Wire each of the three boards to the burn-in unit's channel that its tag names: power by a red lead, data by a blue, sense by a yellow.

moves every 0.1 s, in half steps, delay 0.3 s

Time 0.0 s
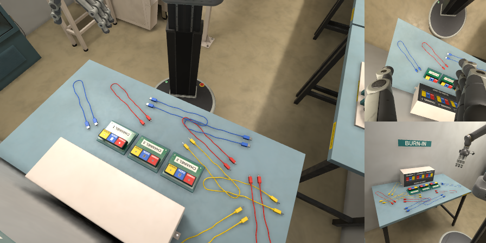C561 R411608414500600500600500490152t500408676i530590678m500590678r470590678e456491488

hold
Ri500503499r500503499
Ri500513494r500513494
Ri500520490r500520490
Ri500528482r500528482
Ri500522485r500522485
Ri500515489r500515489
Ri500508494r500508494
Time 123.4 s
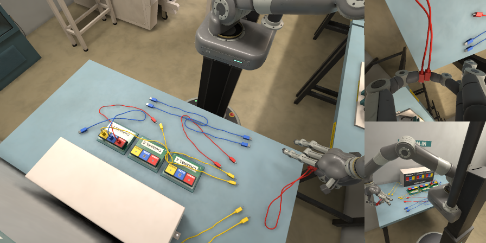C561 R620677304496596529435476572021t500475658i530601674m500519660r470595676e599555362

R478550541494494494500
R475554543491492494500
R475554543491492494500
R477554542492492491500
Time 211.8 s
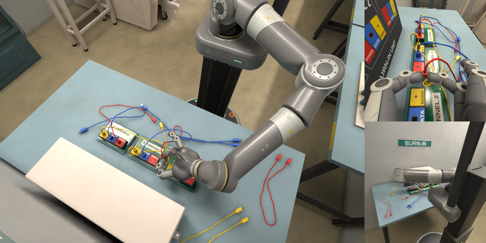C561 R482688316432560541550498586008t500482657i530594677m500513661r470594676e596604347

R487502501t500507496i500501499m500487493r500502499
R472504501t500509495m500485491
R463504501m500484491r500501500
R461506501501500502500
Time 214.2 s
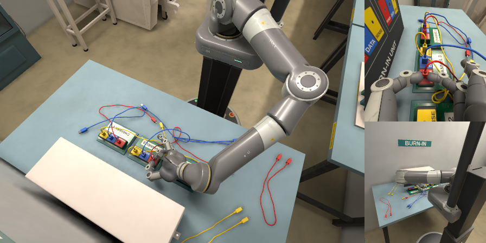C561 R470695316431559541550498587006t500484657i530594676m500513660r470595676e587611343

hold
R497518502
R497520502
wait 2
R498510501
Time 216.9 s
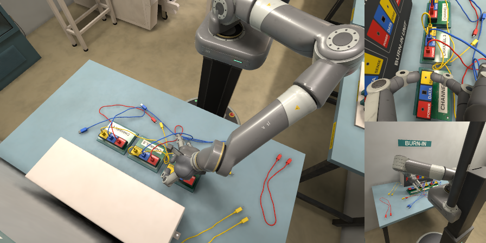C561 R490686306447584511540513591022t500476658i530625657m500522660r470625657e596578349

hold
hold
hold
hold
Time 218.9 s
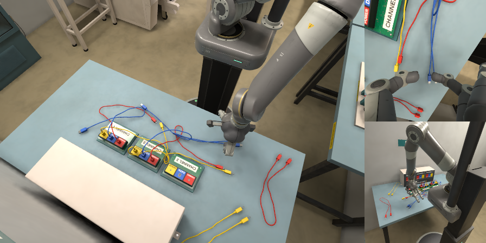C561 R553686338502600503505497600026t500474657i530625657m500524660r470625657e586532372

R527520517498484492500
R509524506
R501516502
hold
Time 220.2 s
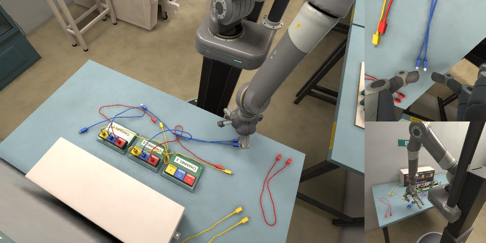C561 R562691343510599501489500599026t500474657i530625657m500524660r470625657e580531370

R528518504510490482500
R534522505512486474500
R532524506514484468500
R529524506516482465500
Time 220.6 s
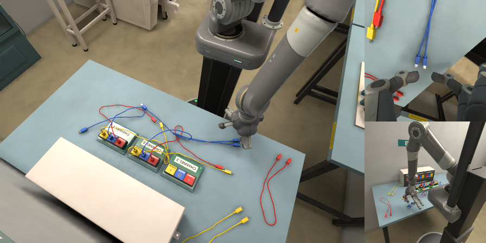C561 R566694344518598506485497599026t500474657i530625657m500524660r470625657e579534366

R526526505516480460500
R518530503514482458500
R502536499511488472500
R485536498504496488500
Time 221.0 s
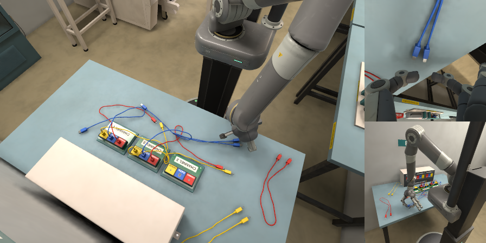C561 R574699345540589521470491595026t500474657i530625657m500524660r470625657e570544353

R467524496
R452510494
R451502492
R458502493
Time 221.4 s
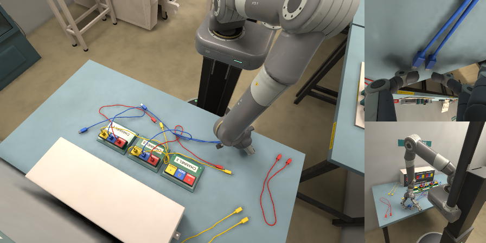C561 R571706345550582527464491593026t500474657i530625657m500524660r470625657e561555344

R471502494
R479502496
hold
hold
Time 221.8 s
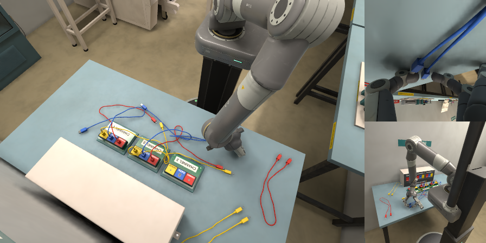C561 R562707343550582527464491593026t500474657i530625657m500524660r470625657e556557343

Rt500499501
hold
hold
R495500499500508500500e499502498
R489500497500516500500
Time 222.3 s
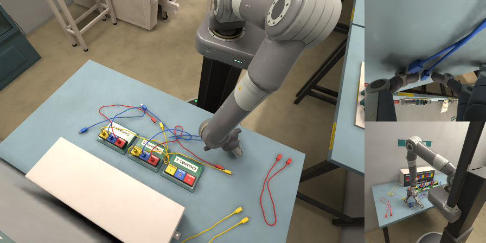C561 R561707343550583527464492593026t500474657i530625657m500524660r470625657e556557342

R486502497500518500500
R488502496500516500500
R493502497500510500500
hold
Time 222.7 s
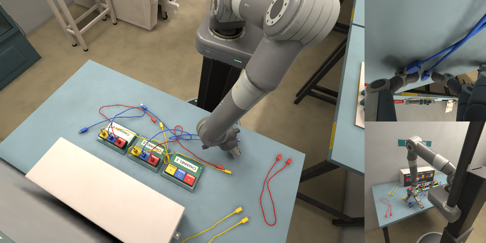C561 R559707343552583522473492596026t500474658i530625657m500524660r470625657e554557342

hold
Rt500504501m500496500
Rt500505500m500495500
Rm500495500
Rt500504500m500495500
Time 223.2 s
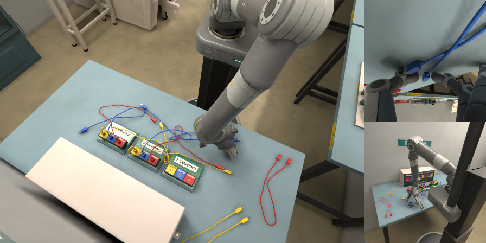C561 R558707342553583520477492597026t500474658i530625657m500523660r470625657e552556342

Rt500503500m500495500
R501500502t500503500m500495500
Rt500503500m500495500
Rt500504500m500495500
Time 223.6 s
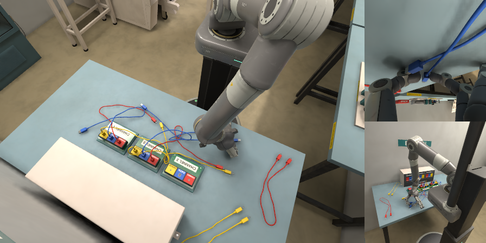C561 R558707342553583520477492597016t500479658i530625657m500518660r470625657e552557342

Rt500504500m500495500
Rt500500499m500499499
Rt500501498i500495504m500496497r500496504
Ri500493506r500493506
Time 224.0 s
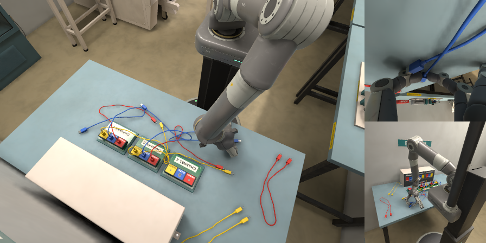C561 R558707342553583520477492597008t500482658i530625657m500513661r470625657e552557342

Rt500502499i500493506m500496498r500493506
Ri500492506r500494505
Ri500492506r500494504
R500494500t500503499m500496498r500495504
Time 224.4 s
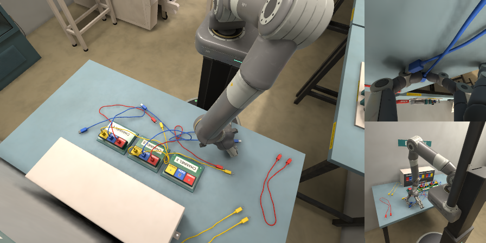C561 R558707342553583520477491597008t500482657i530623658m500512660r470620661e552557342

R502488499i500492506m500495498r500495504
R500484500i500492506r500493505
R500482500i500492505r500497502
R500484500i500493505m500498499r500502499
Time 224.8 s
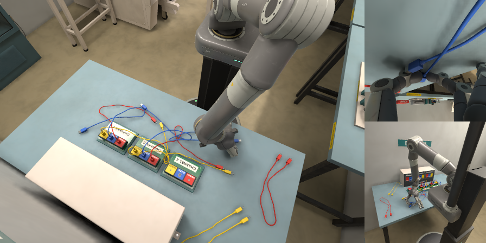C561 R558706342552583520477491597007t500482658i530618662m500512660r470614666e552555343

R500488500r500503498
Ri500499501
Rr500502498
hold
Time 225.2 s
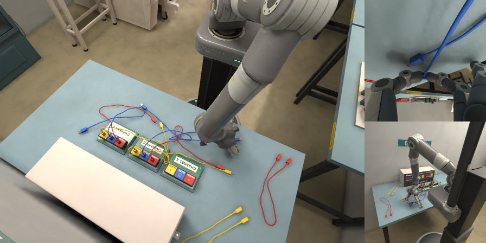C561 R558702342553583520477492597006t500482658i530609668m500511660r470611668e553552344

Ri500502499m500497499
R500498500500502500500i500501499m500496498r500498501
R497486495500506500500t500503499i500498501m500495498r500494504
R493476485500512500500i500494503r500492505
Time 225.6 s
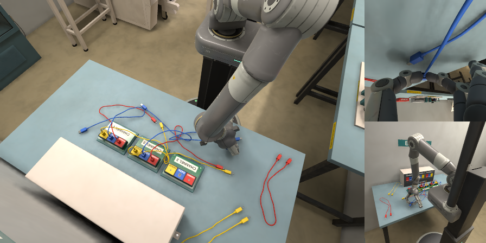C561 R558702342553583520477492597006t500482658i530609669m500512660r470613666e552552344

R487478468500524500500i500492504r500492505
R484488451501536497500t500504498i500493504m500494497r500493504
R481498439499538498500i500494503r500493504
R479504435497534499500t500505498i500495503m500492496r500494503
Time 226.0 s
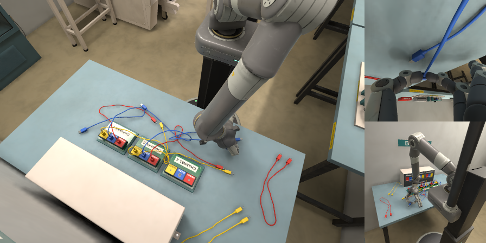C561 R557698338554583514487492599006t500482658i530605671m500511660r470606670e550549346

R485510448500530500500t500506497i500495503m500491495r500494503
R489516462502526499500i500496502m500490495r500495502
R495520480500516500500t500507496m500489494
R499520494i500498501m500490495r500497501
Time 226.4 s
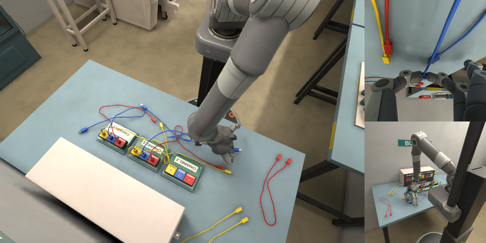C561 R553698326557582500511492599006t500483658i530599674m500511660r470600674e544550345

R500520500t500504498i500498501m500494497r500498501
R500520500i500500501r500500501
R498520501t500505498i500498501m500493496
R499520503t500505497m500492495
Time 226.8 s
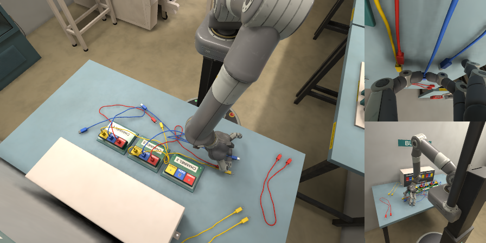C561 R552703322557582495521491597005t500483658i530596676m500511660r470595676e542553343

Rt500506497m500491495
R501514506t500507496m500490494r500501499
R501512506m500488493
R501512506488498500500t500508496
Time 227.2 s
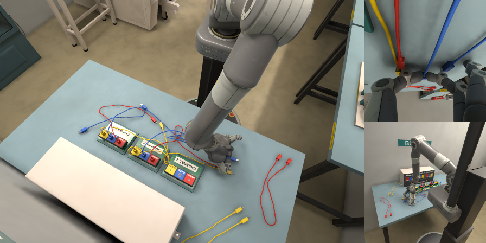C561 R552704321557582499521487597005t500483658i530599674m500511660r470596677e542555342

Rr500499500
R501510506t500506497i500497502m500491495
Rt500502499i500499501m500497499r500499500
Rt500499500i500501500m500501500r500501500
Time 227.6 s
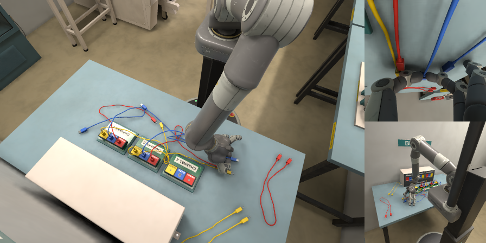C561 R552705321556583500522486597005t500483658i530599674m500511660r470596676e543556342

Rt500497500i500499500m500502500
Rt500496500i500499500m500504500
Rt500495500i500499500m500505500
Rt500491500i500507496m500511500r500514492
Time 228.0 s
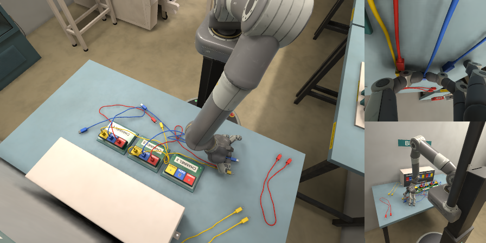C561 R552705321556583499522486597006t500483658i530600674m500511661r470596676e543556342

Ri500516491r500520488
Ri500518489r500520487
Rt500496500i500520486r500515489
Rt500497500i500516486r500510492
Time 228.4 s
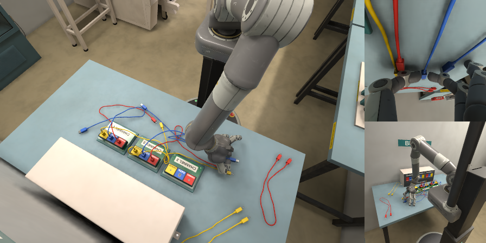C561 R552705322556583499521487597019t500476658i530603672m500519661r470602673e543556342

Rm500501500r500507494
R500500500i500502498
R501490502t500499500r500502498
R499478503m500501500e511480510
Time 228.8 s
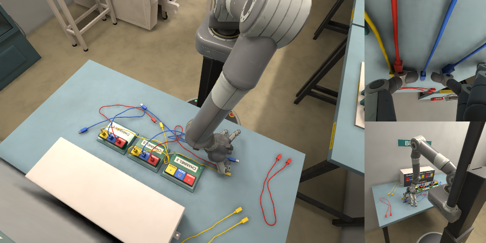C561 R552706322557582496521491597028t500472658i530625656m500523660r470622659e542556342

R499468503t500502500i500501499
R499464503t500503500
R501468502
R501476502
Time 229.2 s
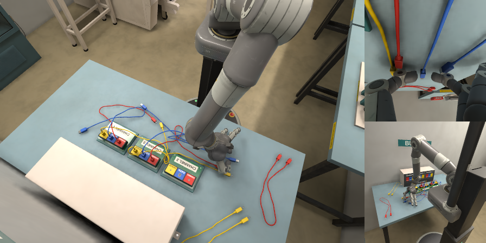C561 R552702323556582495521491597029t500471658i530624657m500524660r470624657e543552344

R500486500
hold
hold
hold
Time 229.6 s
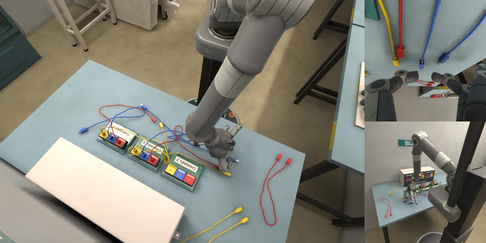C561 R552696323556582495521491597027t500474658i530623658m500524660r470624657e544547347

R503484501502502511500
R504468500503506524500
R510462501506508541500e570430558
R512466500508510551500e578430570
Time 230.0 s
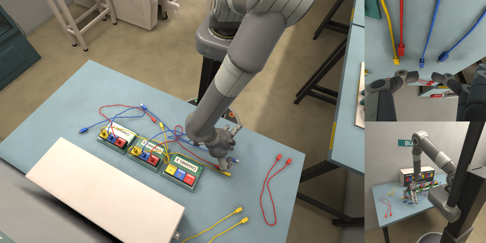C561 R552696323556583495521491597027t500474658i530623658m500524660r470624657e546545348

R510478497506510552500e593454560
R510494497502510546500e596484542
R507510496501506528500e563504515
R502522499501502513500e528516497
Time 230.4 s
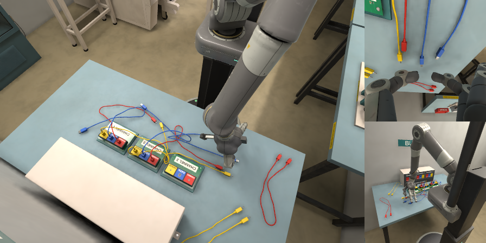C561 R553688323528596496530495595027t500474658i530623658m500524660r470624657e562533361

R497516499e509512492
R500506500
hold
hold
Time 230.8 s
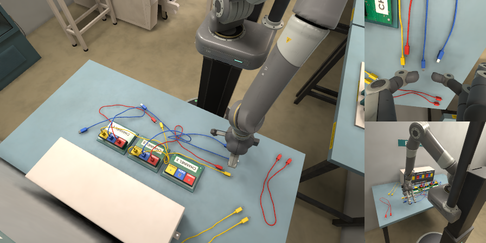C561 R554691322510599497534500594027t500474658i530623658m500524660r470624657e571534362

hold
R499510498501496490500
R501520497501490478500
R498526497501484467500e422528456
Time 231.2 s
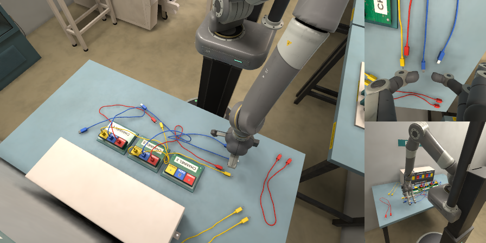C561 R554691322510599497534500594027t500474658i530623658m500524660r470624657e571534362

R498530497500480458500e407542447
R500532496497480453500e391554444
R500532496495482454500
R498534497496488467500
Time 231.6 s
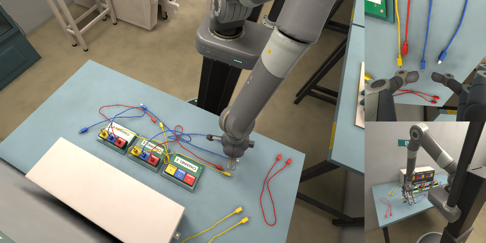C561 R555697322532595500522493597027t500474658i530623658m500524660r470624657e555540353

R499536498497494483500
R503532501499498494500
R501524502t500503500m500496500
R498512501t500504500m500495500
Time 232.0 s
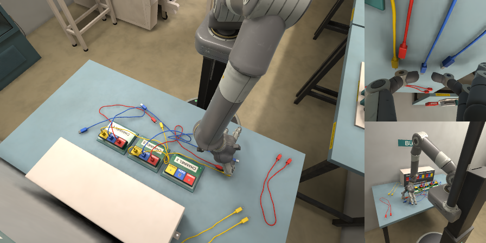C561 R555704321553585502510491599027t500474658i530623658m500524660r470624657e539552344

Rt500504500
Rt500504500m500496500
Rm500496500
Rt500503500m500496500
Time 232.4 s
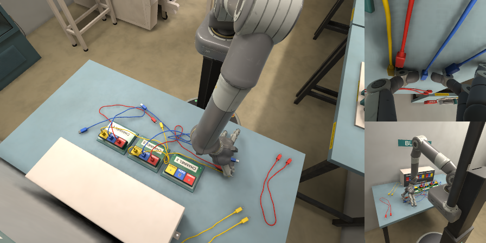C561 R555707321554584502510491599021t500476658i530623658m500521660r470624657e538555343

Rt500503501m500496501
Rt500503501m500496501
Rt500503501m500499501
Rt500499500i500501499m500498499
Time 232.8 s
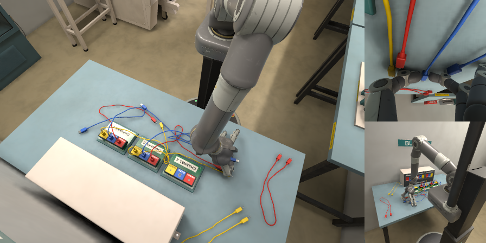C561 R555707321554584502510491599013t500480657i530623658m500516660r470624657e538555343

R501504502t500501499i500498502m500495497r500495505
Ri500494505r500493506
Rt500503499i500491507m500494497r500493506
Ri500490508m500496498r500492506
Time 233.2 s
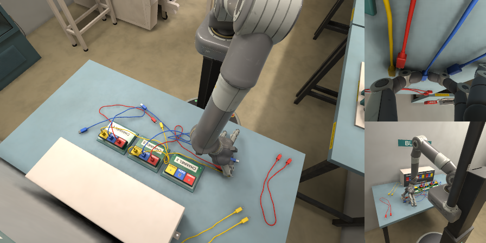C561 R555707321554584502510491599011t500481658i530623658m500515661r470624657e538555343

Ri500492506r500492506
R500496500r500492506
R500490500i500492506r500492505
R502484499i500492506r500494504
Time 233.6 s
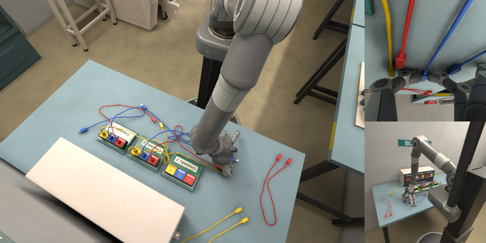C561 R555707321554584503510490599009t500481657i530621660m500513659r470616664e538555343

R500484500i500492506
R500484500t500502499i500492505m500497499r500497502
R500488500i500496503m500498499r500500499
R500494500i500499500r500502498
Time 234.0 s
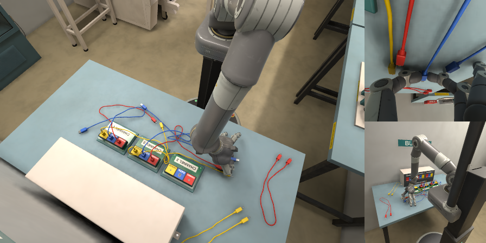C561 R555704321554584502510491599009t500481657i530612667m500513660r470607671e539552344

R500498500
Ri500501499r500504498
hold
R500496500i500502499m500496498r500502499
